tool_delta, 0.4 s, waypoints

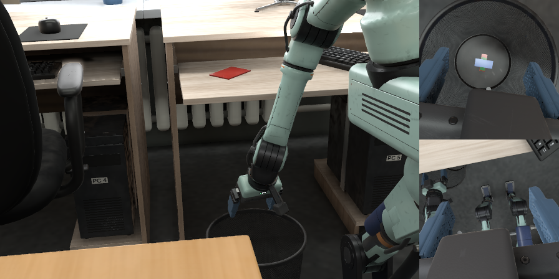R 355 174 1214, 0 100 0, 99 0 10, 94. L 82 672 1106, -15 87 48, 95 0 30, 94. Camera 1041, -1 40 92, 100 3 0

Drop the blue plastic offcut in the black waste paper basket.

R500500500 L534428472
